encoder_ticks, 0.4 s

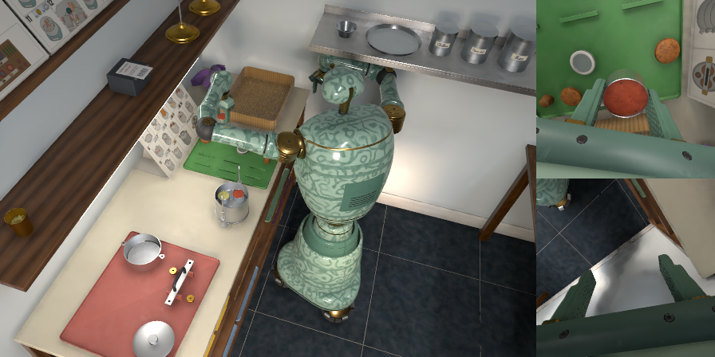R joints 99 34 -82 90 127 -117 -22, 558 -174 123, 0 1 -100, 90 44 0, 79. L joints 124 64 -105 100 137 -114 9, 500 374 180, -1 1 -100, 89 45 0, 49. Torso joints 240. Base. Camera -1012 824 1556, 60 -28 -75, -38 -92 4
3172,2439,1110,3069,3492,713,1803,79,3457,2780,853,3186,3610,745,2154,49,240,0,0,2048

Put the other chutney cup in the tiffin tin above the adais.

3172,2439,1110,3069,3492,714,1802,79,3458,2781,853,3188,3611,745,2157,44,240,-2,-13,2095
